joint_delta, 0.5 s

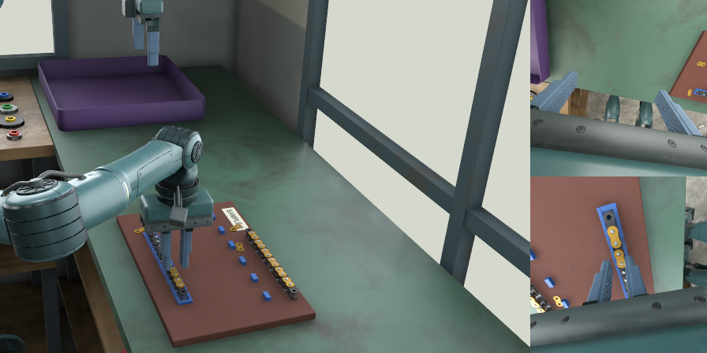R joints 121 58 -116 107 -74 86 -43, 433 -281 53, 0 1 -100, -100 3 0, 19. L joints 140 23 -127 64 -45 100 -150, 507 202 267, 0 0 -100, 0 -100 0, 110. Torso joints 265. Base. Camera 127 -1281 727, 38 82 -44, 92 -39 7

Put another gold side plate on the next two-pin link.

R461309503303554473732500 B500500500
